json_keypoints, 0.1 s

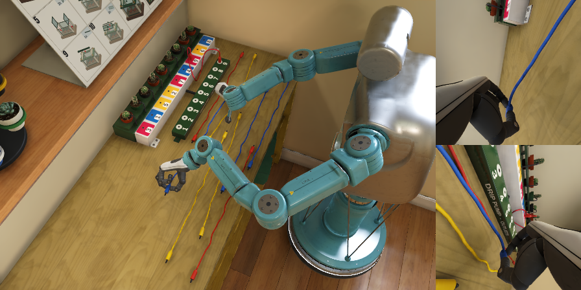R 605 -63 850, -19 -64 -74, 95 -32 4, 2, tips 17 32 109, 19 53 110, 6 45 63. L 632 446 868, 0 63 -78, -100 -4 -3, 3, tips 18 -34 106, 18 -58 108, 6 -46 62. Base. Camera 222 975 2035, 23 -54 -81, -92 -40 0
{"right": {"points": [627.4, 14.5, 939.0, 594.8, -59.2, 849.4, 615.3, -66.1, 850.2], "thumb": [17.3, 32.2, 108.6], "index": [18.7, 53.4, 110.4], "middle": [6.5, 44.5, 62.8]}, "left": {"points": [632.6, 370.8, 962.0, 621.1, 445.5, 868.1, 643.8, 446.4, 868.8], "thumb": [17.7, -34.2, 106.4], "index": [18.2, -57.9, 108.4], "middle": [6.3, -45.7, 61.7]}, "base": [0.0, 0.0, 0.000]}

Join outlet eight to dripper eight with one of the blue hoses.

{"right": {"points": [630.6, -0.4, 978.9, 602.4, -67.0, 882.6, 620.7, -74.8, 884.7], "thumb": [18.2, 42.3, 101.5], "index": [21.7, 37.4, 99.4], "middle": [6.5, 45.0, 61.9]}, "left": {"points": [623.3, 349.1, 996.1, 614.3, 410.9, 893.2, 634.2, 412.4, 894.3], "thumb": [18.7, -42.2, 101.4], "index": [20.3, -47.5, 102.4], "middle": [6.3, -45.7, 61.6]}}
